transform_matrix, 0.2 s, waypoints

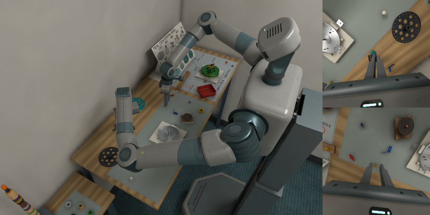R 575 -186 51, 0 0 -100, -25 97 0, 27. L 655 121 78, 1 0 -100, 61 79 1, 6. Base. Camera 84 754 1139, 33 -59 -73, -87 -49 -1
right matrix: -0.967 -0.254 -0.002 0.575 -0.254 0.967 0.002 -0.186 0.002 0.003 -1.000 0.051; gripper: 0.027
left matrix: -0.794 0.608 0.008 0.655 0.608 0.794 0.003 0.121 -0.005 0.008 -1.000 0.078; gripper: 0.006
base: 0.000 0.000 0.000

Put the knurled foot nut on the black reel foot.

right matrix: -0.968 -0.253 -0.002 0.575 -0.253 0.968 0.001 -0.186 0.002 0.002 -1.000 0.051
left matrix: -0.407 0.913 -0.001 0.591 0.913 0.407 -0.003 0.074 -0.003 -0.002 -1.000 0.078; gripper: 0.000
